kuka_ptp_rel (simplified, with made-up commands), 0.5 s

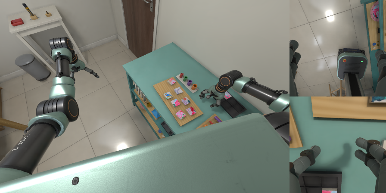R joints -24 70 102 65 -70 -6, 346 -507 63, 0 0 -100, 95 31 0, 60, tips 0 -39 146, 12 38 147, -12 38 147. L joints 51 0 51 0 -103 90, 656 236 161, 0 0 -100, 0 -100 0, 126, tips 0 75 145, 12 -74 147, -12 -74 147. Torso joints 782. Base. Camera 118 -18 727, 48 -12 -87, -25 -97 0

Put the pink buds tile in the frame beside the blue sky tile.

R: PTP_REL {A1 3.78, A2 -24.29, A3 17.88, A4 -23.09, A5 -21.41, A6 5.22}
R: GRIP(60.4)
L: PTP_REL {A1 0.06, A2 -0.01, A3 -0.15, A4 -0.01, A5 0.08, A6 0.00}
